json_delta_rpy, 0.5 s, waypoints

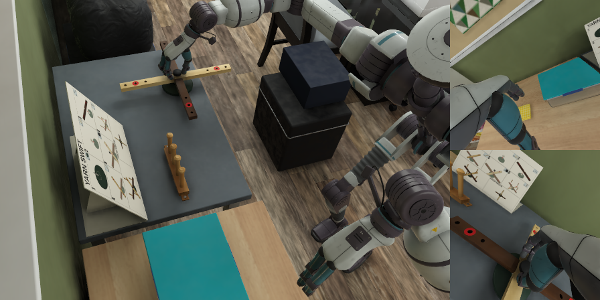R 576 -741 79, -2 -1 -100, 98 -21 -2, 35, tips 21 30 153, 34 86 155, 10 86 155. L 764 235 346, 0 0 -100, -100 0 0, 119, tips 22 14 152, 30 -130 154, 6 -130 154. Base. Camera 1218 364 1210, -40 -47 -78, -82 57 8

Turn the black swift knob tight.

{"right": {"position": {"x": -1.3, "y": -1.1, "z": -0.5}, "rotation": {"roll": 0.9, "pitch": -0.6, "yaw": 44.2}, "thumb": {"thumb_x": -0.7, "thumb_y": -0.5, "thumb_z": -0.5}, "index": {"index_x": 0.0, "index_y": -0.1, "index_z": 0.0}, "middle": {"middle_x": -0.4, "middle_y": 0.8, "middle_z": 0.2}}, "left": {"position": {"x": 0.5, "y": -0.1, "z": -0.6}}, "base": {"forward": 0.0, "left": 0.1, "turn_left": 0.0}}
